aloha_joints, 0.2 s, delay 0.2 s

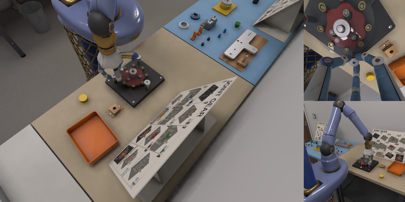R joints -7 29 -47 131 39 34 6, 338 -190 923, 0 0 -100, 23 -97 0, 17, tips 0 -16 145, 14 3 145, -13 15 146. Torso joints 584. Base. Camera 736 -418 1517, -30 37 -88, 73 68 3
[-0.116, 0.506, -0.818, 2.294, 0.676, 0.599, 0.113, 0.12, 0.000, -0.016, 0.145, 0.014, 0.003, 0.145, -0.013, 0.015, 0.146, 0.584, 0.000, 0.000, 0.000]

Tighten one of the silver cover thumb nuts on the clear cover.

[-0.148, 0.517, -0.860, 2.301, 0.710, 0.612, 0.259, 0.16, 0.001, 0.010, 0.129, -0.020, 0.006, 0.126, 0.010, -0.025, 0.115, 0.584, 0.000, 0.000, 0.000]
